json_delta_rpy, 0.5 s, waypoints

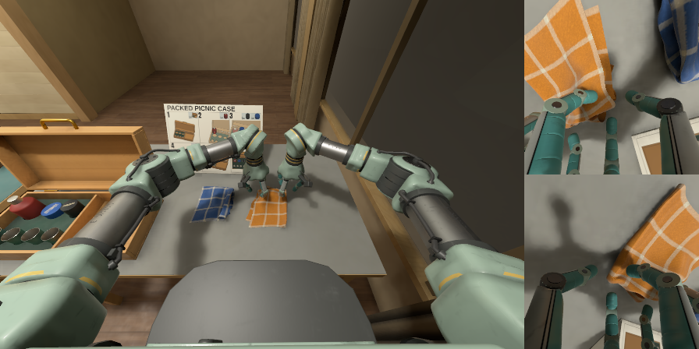R 556 -103 844, 0 6 -100, 0 100 6, 48, tips 0 -32 147, 28 16 146, -28 16 147. L 557 12 841, 0 -6 -100, 0 100 -6, 47, tips 0 31 147, 28 -16 147, -27 -15 147. Base. Head 0 46. Camera 108 -1 1390, 69 0 -72, -1 -100 0

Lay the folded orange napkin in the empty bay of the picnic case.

{"right": {"position": {"x": 0.0, "y": 0.0, "z": -22.0}, "rotation": {"roll": 0.1, "pitch": -0.1, "yaw": 0.1}, "thumb": {"thumb_x": 0.0, "thumb_y": -0.1, "thumb_z": 0.0}, "index": {"index_x": 0.0, "index_y": 0.2, "index_z": -0.1}, "middle": {"middle_x": -0.1, "middle_y": 0.1, "middle_z": -0.1}}, "left": {"position": {"x": 0.0, "y": 0.0, "z": -22.0}, "rotation": {"roll": 0.0, "pitch": -0.1, "yaw": 0.0}, "thumb": {"thumb_x": 0.0, "thumb_y": 0.1, "thumb_z": 0.0}, "index": {"index_x": -0.2, "index_y": 0.4, "index_z": -0.1}, "middle": {"middle_x": -0.1, "middle_y": -0.1, "middle_z": -0.1}}, "base": {"forward": 0.0, "left": 0.6, "turn_left": 0.0}}
